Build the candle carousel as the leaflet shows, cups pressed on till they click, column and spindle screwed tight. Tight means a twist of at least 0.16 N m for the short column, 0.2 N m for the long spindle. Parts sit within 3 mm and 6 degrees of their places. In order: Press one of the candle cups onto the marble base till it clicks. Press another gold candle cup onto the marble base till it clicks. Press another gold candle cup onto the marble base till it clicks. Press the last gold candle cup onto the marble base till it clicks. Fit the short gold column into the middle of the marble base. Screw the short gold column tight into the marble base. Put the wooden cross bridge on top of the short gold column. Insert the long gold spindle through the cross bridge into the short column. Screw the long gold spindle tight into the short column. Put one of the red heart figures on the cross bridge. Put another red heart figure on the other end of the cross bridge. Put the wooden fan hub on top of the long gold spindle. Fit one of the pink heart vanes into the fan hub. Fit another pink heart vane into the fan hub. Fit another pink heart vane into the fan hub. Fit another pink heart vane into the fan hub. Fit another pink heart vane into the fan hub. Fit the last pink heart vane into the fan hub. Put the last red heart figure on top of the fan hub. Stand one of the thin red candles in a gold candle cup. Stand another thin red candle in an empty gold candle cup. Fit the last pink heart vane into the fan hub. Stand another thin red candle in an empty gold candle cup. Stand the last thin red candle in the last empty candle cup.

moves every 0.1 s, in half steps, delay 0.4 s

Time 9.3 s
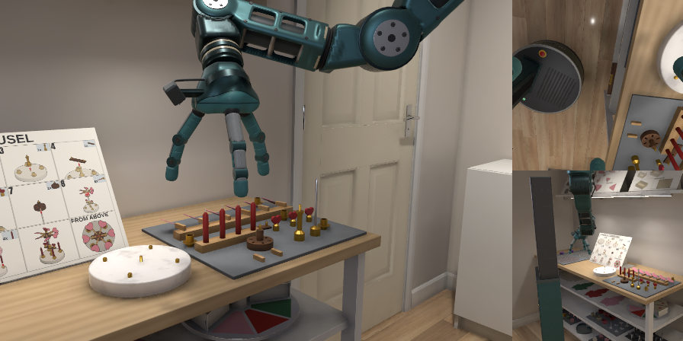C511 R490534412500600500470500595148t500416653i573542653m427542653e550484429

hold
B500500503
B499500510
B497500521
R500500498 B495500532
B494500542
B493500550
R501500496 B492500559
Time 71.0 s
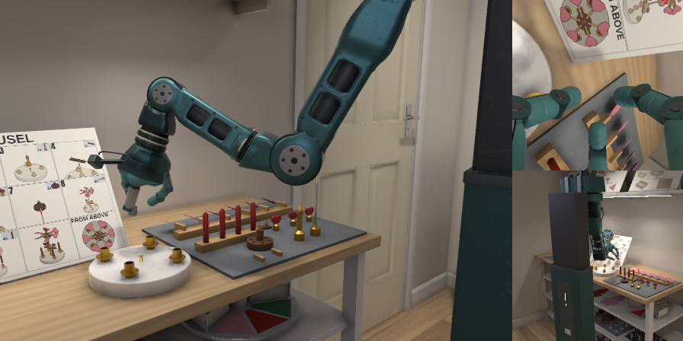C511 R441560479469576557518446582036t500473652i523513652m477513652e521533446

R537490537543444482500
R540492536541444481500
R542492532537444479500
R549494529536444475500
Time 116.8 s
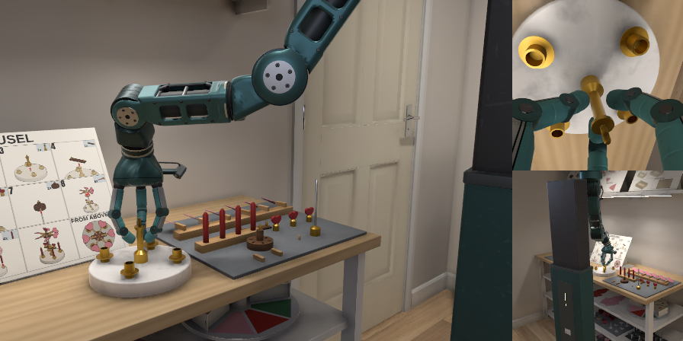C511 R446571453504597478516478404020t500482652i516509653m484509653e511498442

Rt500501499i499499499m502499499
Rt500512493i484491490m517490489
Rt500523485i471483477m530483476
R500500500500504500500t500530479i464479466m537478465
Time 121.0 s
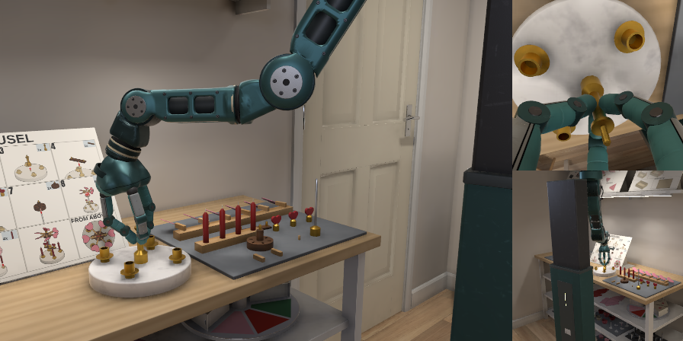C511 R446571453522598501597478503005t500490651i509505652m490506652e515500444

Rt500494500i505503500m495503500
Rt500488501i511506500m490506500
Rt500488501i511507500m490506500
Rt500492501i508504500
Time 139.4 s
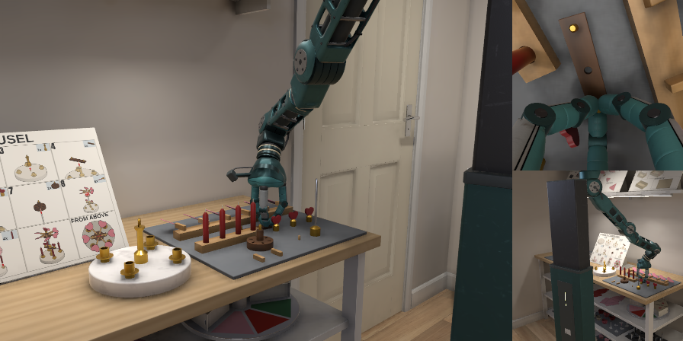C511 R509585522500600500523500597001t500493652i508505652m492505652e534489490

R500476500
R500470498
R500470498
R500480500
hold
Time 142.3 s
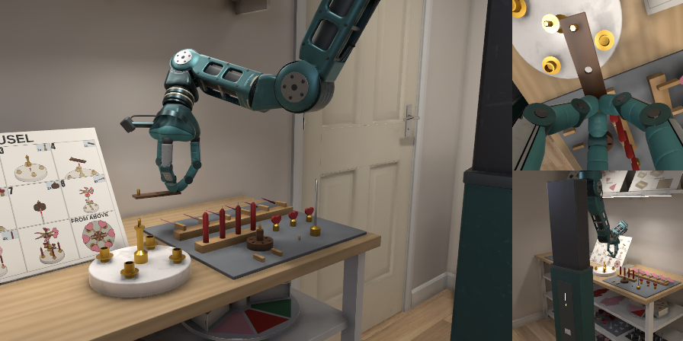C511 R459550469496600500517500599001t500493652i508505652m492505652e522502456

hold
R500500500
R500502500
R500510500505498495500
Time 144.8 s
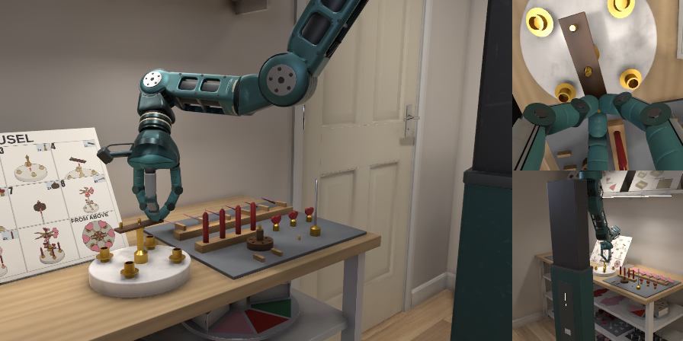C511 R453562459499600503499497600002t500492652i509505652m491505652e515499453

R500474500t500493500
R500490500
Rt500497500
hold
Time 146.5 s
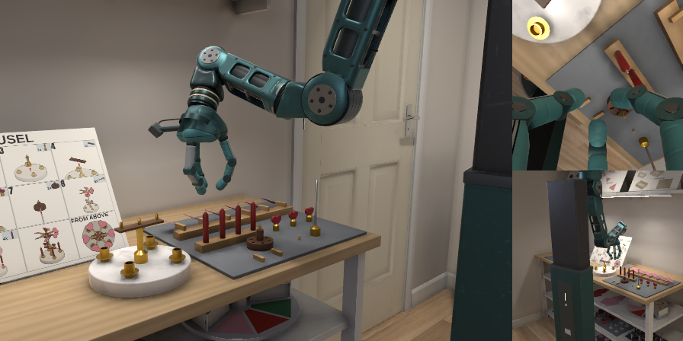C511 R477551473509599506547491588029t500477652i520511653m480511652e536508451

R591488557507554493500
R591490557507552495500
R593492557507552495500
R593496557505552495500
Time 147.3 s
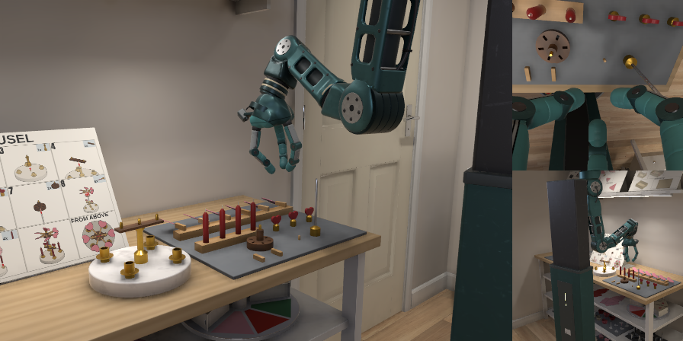C511 R515545497520598503594480526029t500477652i520511653m480511652e552511447

R520520513502512498500
hold
hold
hold
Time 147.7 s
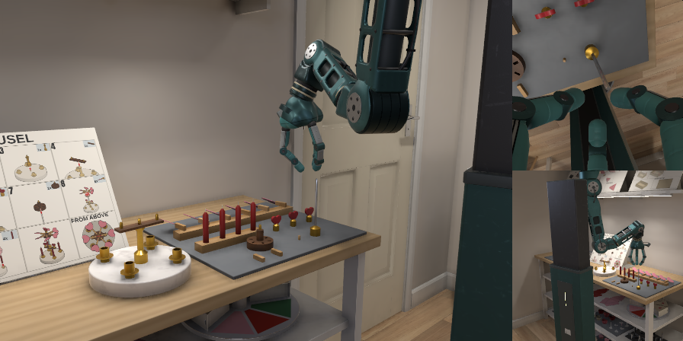C511 R535547508521598497597478489029t500477652i520511653m480511652e554511448

hold
R500522500
R500546498
R500566498
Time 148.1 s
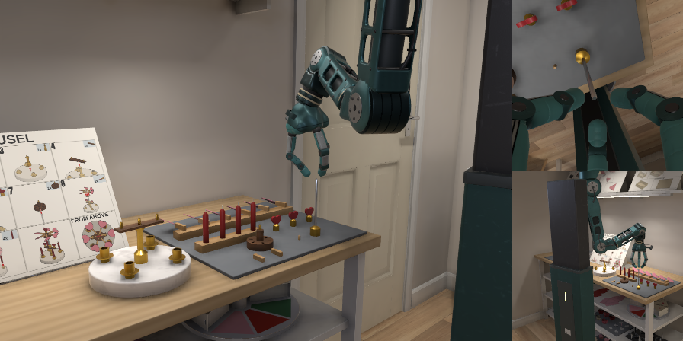C511 R537549509522598496596478483029t500477652i520511653m480511652e555511447

R500574500
R500578500500500500500
R500572500
R500560500
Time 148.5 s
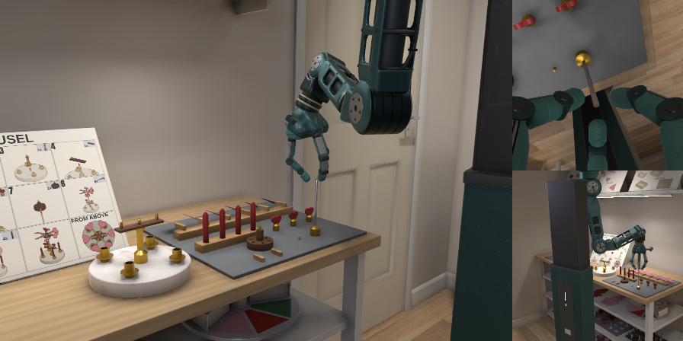C511 R537554509522597496596478483029t500477652i520511653m480511652e555511446

R500544500
R500524500
hold
hold
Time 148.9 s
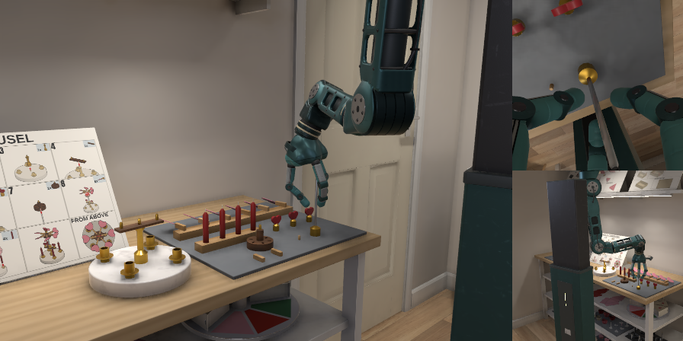C511 R537568509522597496596477484029t500477652i520511653m480511652e555511444

hold
Rt500504500i495497500m504498500
hold
Rt500504500m504498500
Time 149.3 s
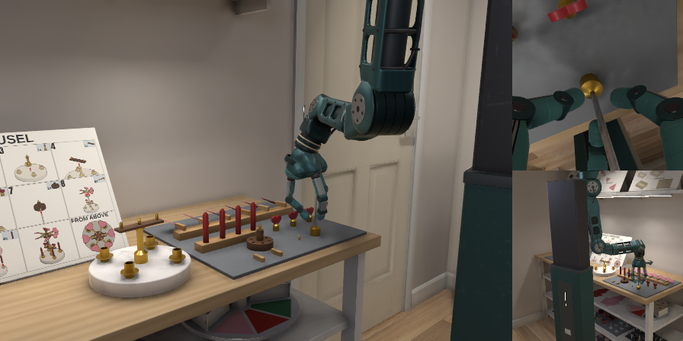C511 R537576509522597496596477484029t500477652i520511653m480511652e555511444

Rt500504500i495497500m504498500
Rt500504500i495497500m504498500
Rt500504500i495497500m504498500
Rt500504500i495497499m504498500
Rt500504500i495497500m504498500
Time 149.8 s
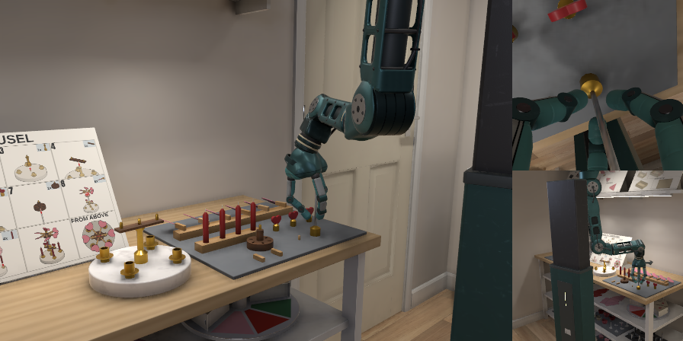C511 R537576509522597496596478484021t500481652i516509653m484509652e555511444

Rt500504500i495497500m504498500
Rt500505500i495497500m504497500
Rt500505500i499499499m505497500
Rt500501499i496498497m503498498
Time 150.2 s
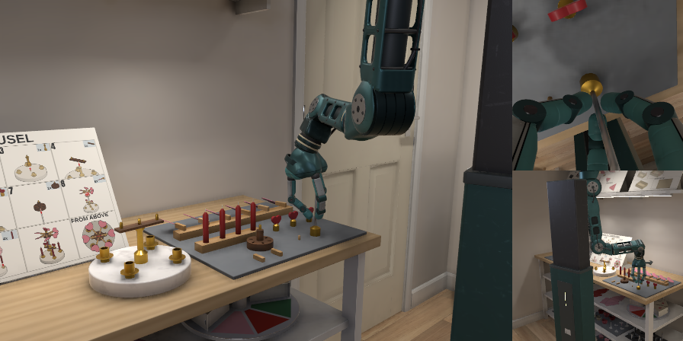C511 R537576509522597496596478484010t500486652i510506653m488507652e555511444

Rt500504497i491495494m507496495
Rt500505496i490494494m508496494
R500494500i491495495
R500480500m507496496
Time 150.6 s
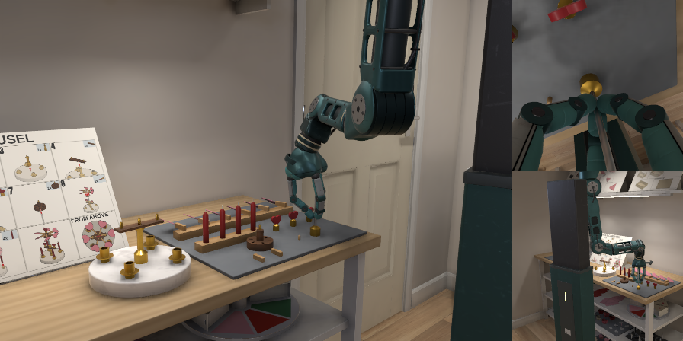C511 R537576509522597496596478484003t500489653i507504654m491505653e555511444

R500470500
R500466500
R500472498
R500484500t500507497i491495495m509495495
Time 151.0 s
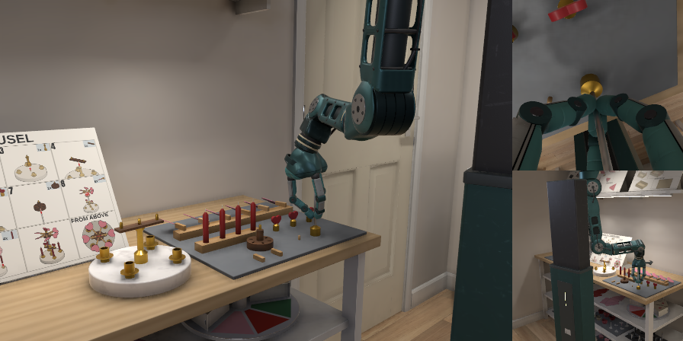C511 R537575509522597496596478484002t500490652i506504652m492505652e555511444

Ri490494494m510494494
Rt500508496i489494494
hold
R489494507500496500500
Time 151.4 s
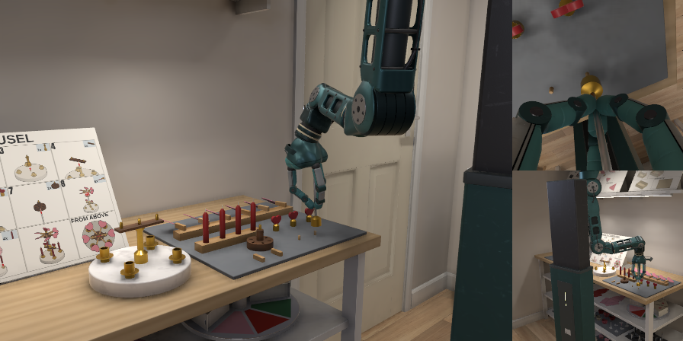C511 R537570509522597497596478483002t500490652i506503652m491505652e555511444

R473484519500490502500
R453472534500484502500
R435462546498478502500
R424456554497472504500
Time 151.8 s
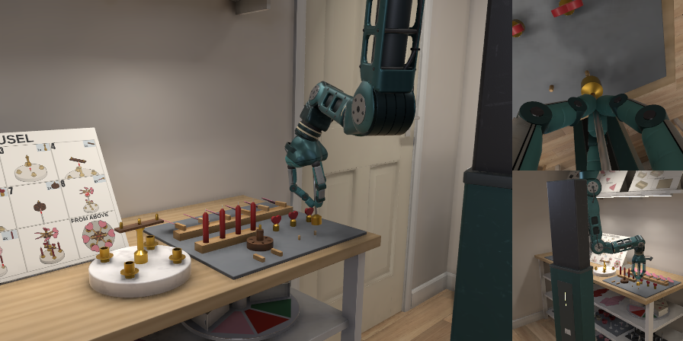C511 R537569509522597496596478484001t500490652i506503652m492505652e555511444

R417452561499470504500
R413450563501470506500
R413448563499470506500
R413446563499470506500
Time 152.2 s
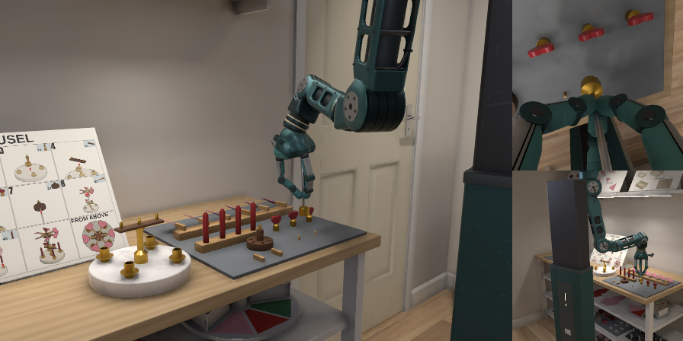C511 R528564515522598498597478494001t500490652i506503652m492505652e552510453

R413446563501470506500
R417450560501472506500
R420452558501472506500
R431456549501476504500
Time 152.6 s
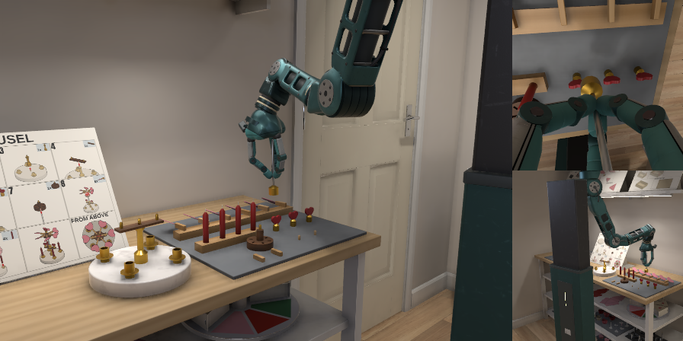C511 R510553528518598502597481516001t500490652i506503652m492505652e543504470

R444464539501482504500
R467476524501488504500
R485488510500494502500
hold
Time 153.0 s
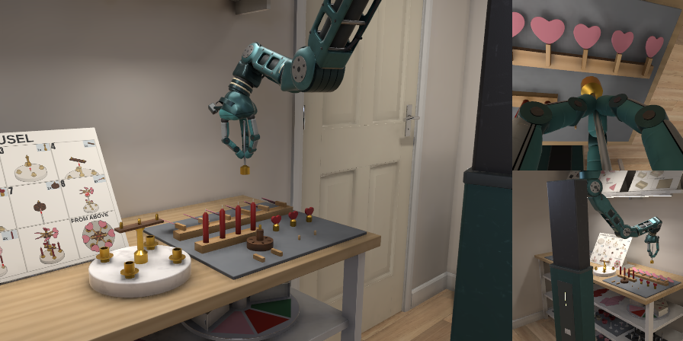C511 R492543541514599506592485536001t500490652i506503652m492505652e531491486

hold
hold
B496500501
B486500505
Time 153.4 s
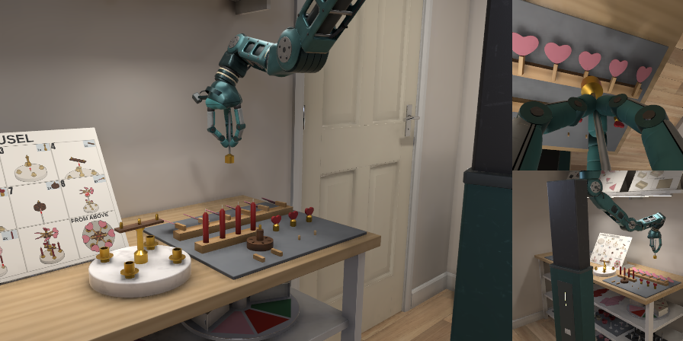C511 R484538547512599507588486545001t500490652i506503652m492505652e525483493

B470500511
B456499517
B446499522
B442498522
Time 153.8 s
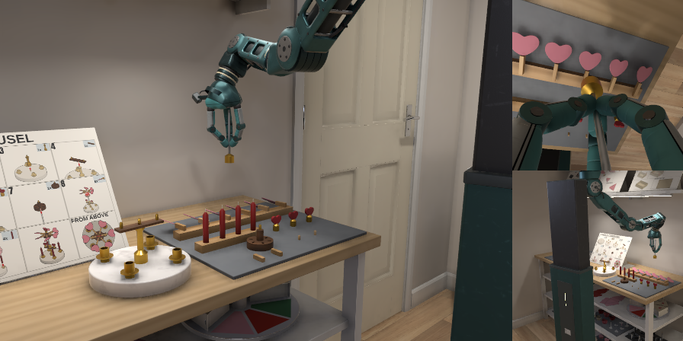C511 R484538547512599507588486545001t500490652i506503652m492505652e526483493

R503496496 B443498521
B448499518
R495504507 B459499513
B474499509
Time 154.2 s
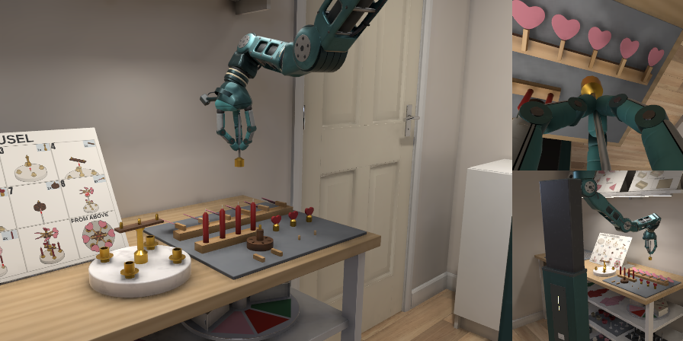C511 R493538534512599507587486548001t500490652i506503652m492505652e536483481

Ri490494494m510493494 B490499505
B501499507
B506499519
R494504501 B509500535
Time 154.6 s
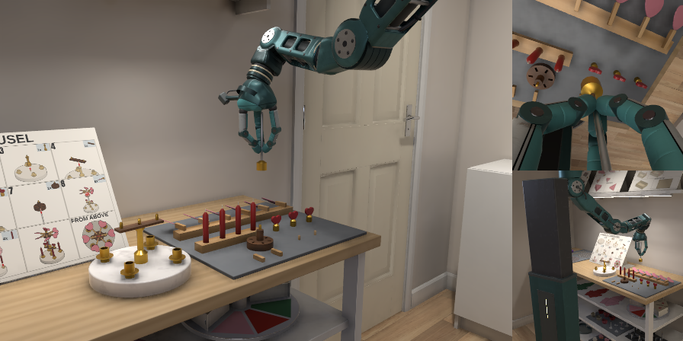C511 R506537516511599509584486552001t500490652i506503652m492505652e551483467

B512500549
R499498494 B515500560
Rm510493494 B516500569
R496500497m510493494 B517501575
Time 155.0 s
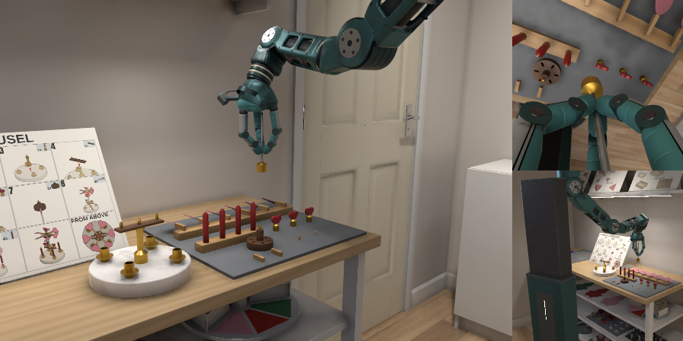C511 R503538513510599509582487555001t500490652i506503652m492505652e551483464

Rm510493494 B518501577
Rm510493494 B518501575
Rm510493494 B517501570
Rm510493494 B515500564
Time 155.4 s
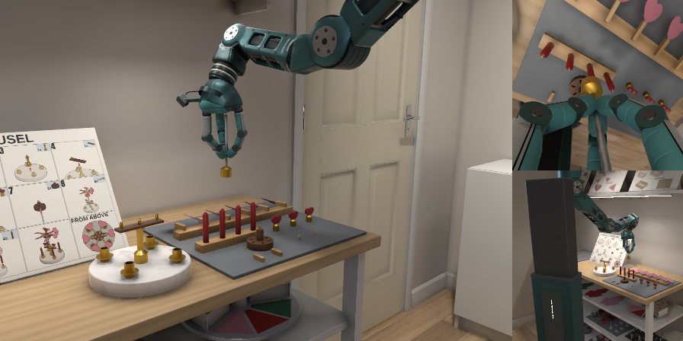C511 R481538496509599510572487568001t500490652i506503652m492505652e536483457

Rm510493494 B513500554
Rm510493494 B510500542
R502498502m510493494 B507500528
Rm510492494 B503500512
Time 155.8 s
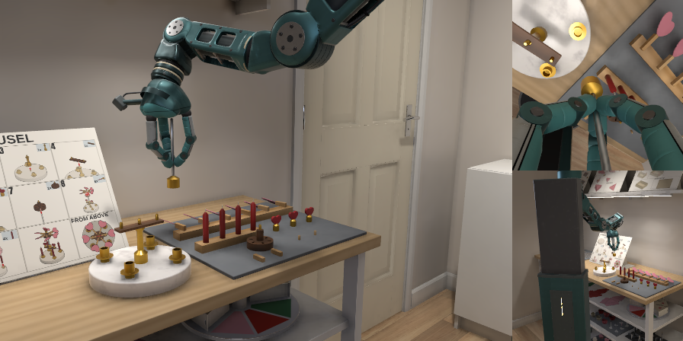C511 R459538473507599512558486581001t500490652i506503652m492505652e519483443

R503498504m510492494
Rm510492494
Rm510492494
R500498500m510492493
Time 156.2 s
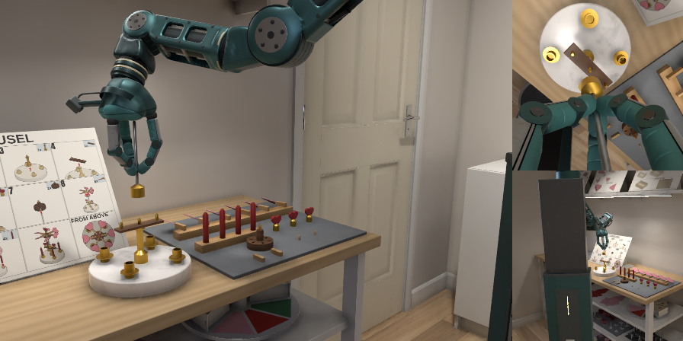C511 R445538452505599513545486588001t500490652i506503652m492505652e511483433

Rm510492493
Rm510492493
Rm509492494
Rm509492494
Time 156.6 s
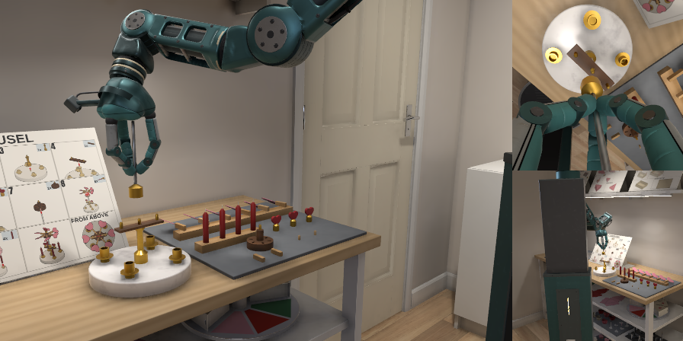C511 R445538452505599513544486589001t500490652i506503652m492505652e510483433

Rm509492494
Rm509492494
R500504502m509492494
R503516504m509492494
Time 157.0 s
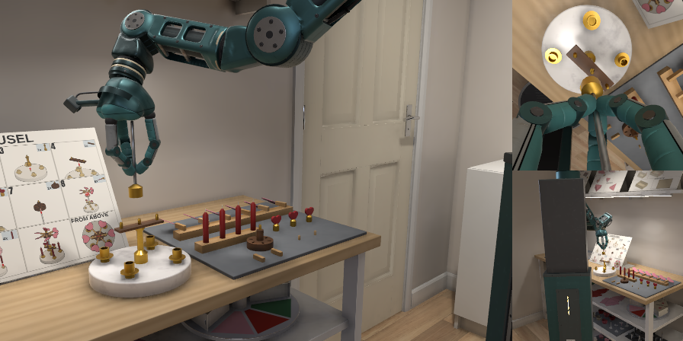C511 R445538452505599513544486589001t500490652i506503652m492505652e510483433

R505524507500502500500m509492494
R505528507m509492494
R501524504m509492494
Rm509492494
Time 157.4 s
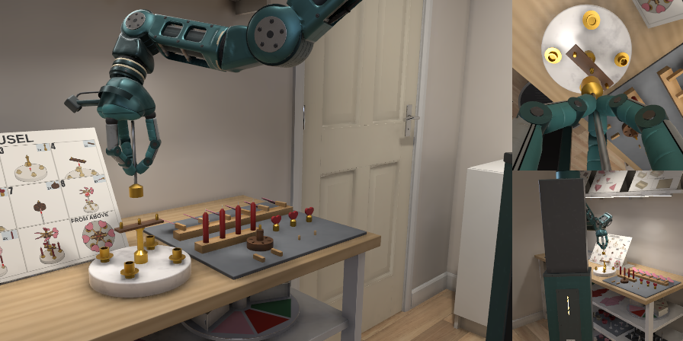C511 R445538452505599513544486589001t500490652i506503652m492505652e510482434

Rm509492494
Ri491493494m509492494
Ri491493494m509492494
R500506500502500502500i491493494m509492494
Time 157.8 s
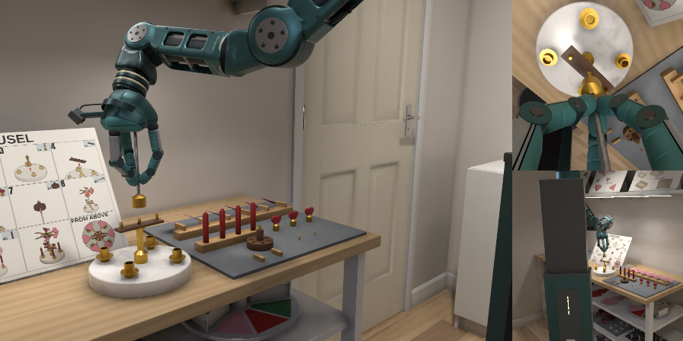C511 R446544453505599513545486588001t500490652i506503652m492505652e511483434

R500516500i491493494m509492494
R500524498i491493494m509492494
R500522500i491493494m509492494
R500516500i491493494m509492494
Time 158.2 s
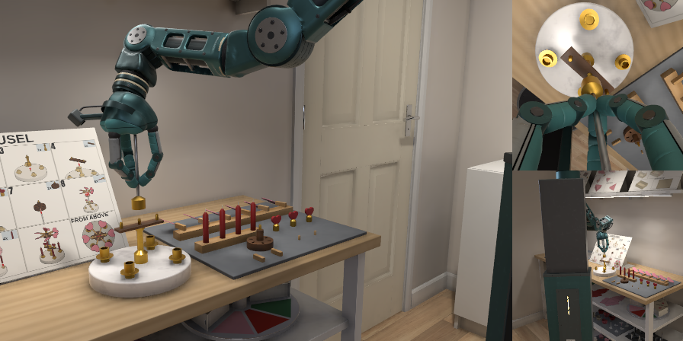C511 R446544453505599513545486588001t500490652i506503652m492505652e511483434

R500512500i491493494m509492494
R500508500i491493494m509492494
Ri491493494m509492494
R500500500i491493494m509492494
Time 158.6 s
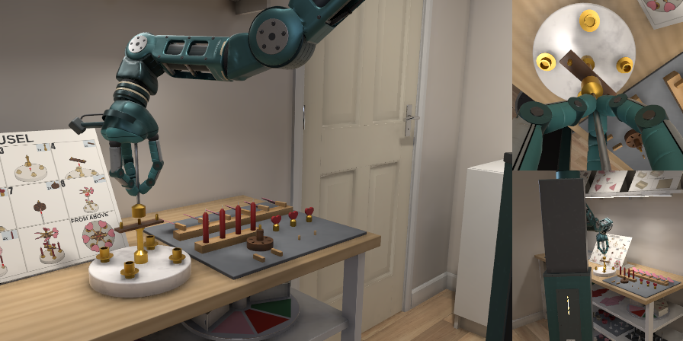C511 R446548453504599513545486588001t500490652i506503652m492505652e511483434

Ri491493494m509492494
Ri491493494m509492494
R500500500i491493494m509492494
R500504500i491493494m509492494
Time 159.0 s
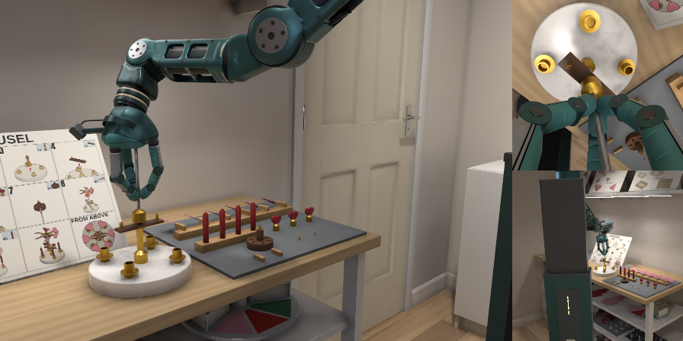C511 R446550453504599513545486588001t500490652i506503652m492505652e511483434

R500504500i491493494m509492494
R500502500i491493494m509492494
Ri491493494m509492493
Ri491493494m509492493
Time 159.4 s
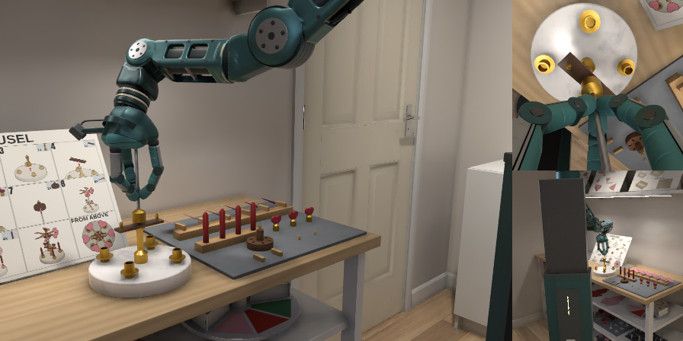C511 R446550453504599513545486588001t500490652i506503652m492505652e511483434

Ri491493494m509492494
Rt500514492i483489488m517487488
Rt500524484i472482475m529481475
R500498500500502500500t500529479i466479466m534478466
Ri467480466m534478466
R502498498500510500500i468480468m534478466
R503498496500530500500i469481469m534478466
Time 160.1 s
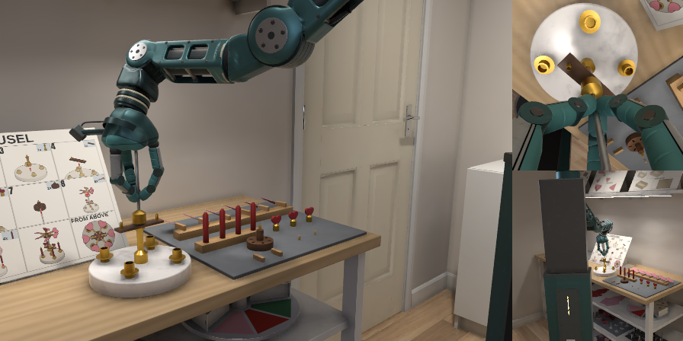C511 R446551453504599513545486588000t500490652i505503652m492505652e511483434

R507498491498558500500t500526481i470483468m533481468
R507498491498586500500
R505498491498604500500t500500502i504503503m501499502
R503498490498612500500m502499502
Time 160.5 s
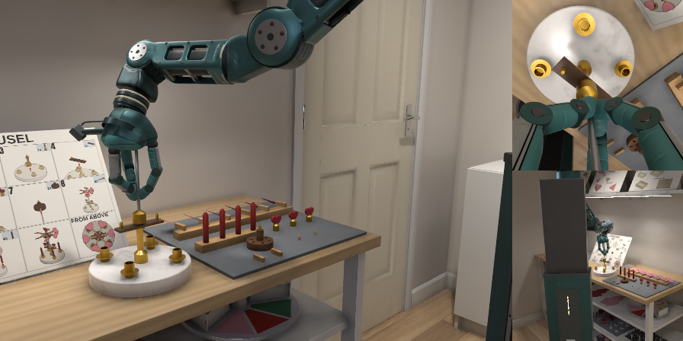C511 R445551455504599514551486585000t500493650i500500649m494504651e511483434

R501500490500604500500t500497501m504498500
R499502492500582502500t500509495i490494493m513492491
R497502492500554502500t500522486i475485479m527485477
R495502493500526500500t500531477i465480463m536479462
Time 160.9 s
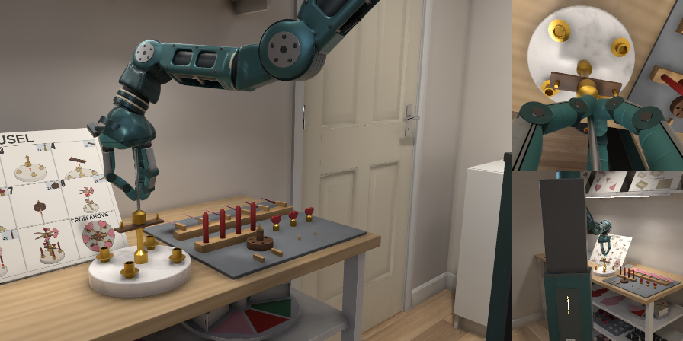C511 R446551455512599507591486539000t500490652i503501651m492505653e515488431

R493500493500508500500t500530478i466480465m536479463
hold
hold
R493500491t500526481i469482469m534480467
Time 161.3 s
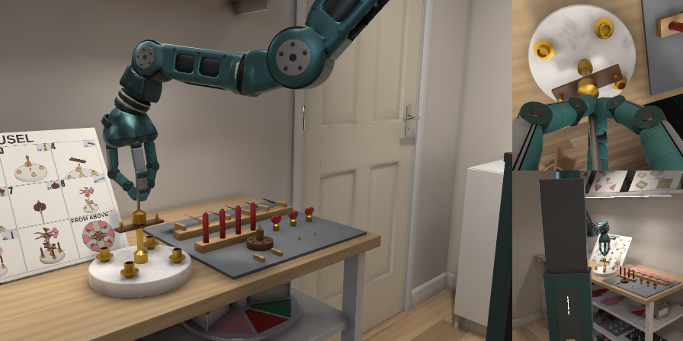C511 R447551454514599501598487489000t500491652i503502651m493504653e518491428

Rt500515490i482490484m521488482
Rt500500499i502501498m502499496
Rt500494502i511506502m494504500
Rt500494502
Rt500494502m495503501
Rt500498500
